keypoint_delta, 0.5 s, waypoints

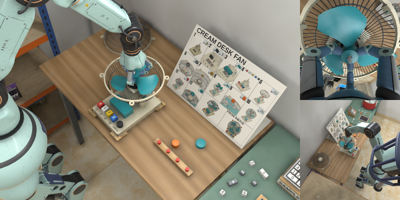R -58 995 819, 2 100 4, 73 1 -69, 34, tips 0 -27 132, 21 13 132, -20 13 132. Base. Camera 1168, 0 81 58, 100 0 0

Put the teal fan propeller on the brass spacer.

R505466494478500505516501498t500493502i507504501m492504502 B500500500
